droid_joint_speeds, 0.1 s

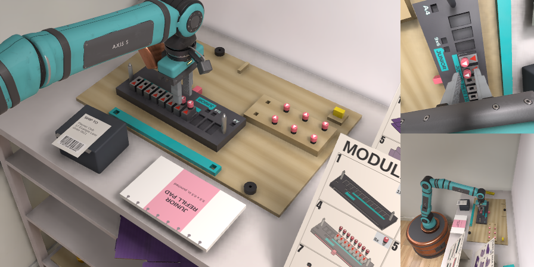R joints 9 13 90 0 77 -94, 779 -112 904, 0 0 -100, -100 7 0, 27. Camera -61 -721 1820, 59 39 -71, 55 -84 -1

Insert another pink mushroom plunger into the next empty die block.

[0.06, 0.05, -0.18, 0.00, 0.13, -0.15, 0.76]
